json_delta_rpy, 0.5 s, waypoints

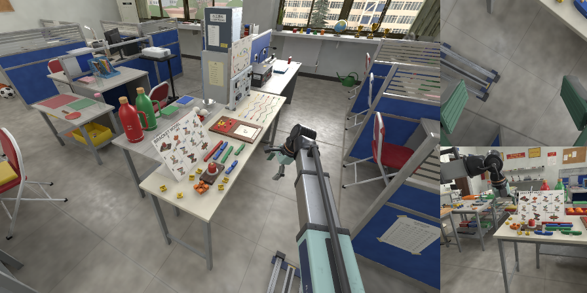R 699 256 287, -1 36 -93, 85 50 19, 96. Base. Camera 33 205 926, 71 32 -63, 42 -91 0

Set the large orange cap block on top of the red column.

{"arm": {"position": {"x": 0.2, "y": 0.1, "z": 0.0}, "rotation": {"roll": 0.0, "pitch": 0.1, "yaw": 0.0}}, "base": {"forward": 57.4, "left": -3.3, "turn_left": 14.0}}
